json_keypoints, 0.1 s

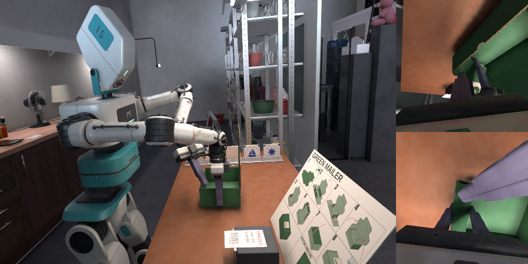R 506 -59 38, 0 0 -100, 4 100 0, 45. L 446 -56 111, 42 -45 -79, 73 68 0, 0. Base. Camera 550 -1011 552, -11 97 -23, 99 10 -8
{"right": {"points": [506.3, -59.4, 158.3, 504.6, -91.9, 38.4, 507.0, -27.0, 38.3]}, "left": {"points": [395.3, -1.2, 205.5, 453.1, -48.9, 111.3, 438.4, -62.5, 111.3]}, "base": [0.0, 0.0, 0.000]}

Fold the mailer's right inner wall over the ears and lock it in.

{"right": {"points": [505.8, -65.5, 155.9, 504.5, -92.9, 35.9, 506.5, -37.5, 36.0]}, "left": {"points": [395.4, -4.8, 205.6, 453.2, -52.5, 111.3, 438.5, -66.1, 111.3]}}
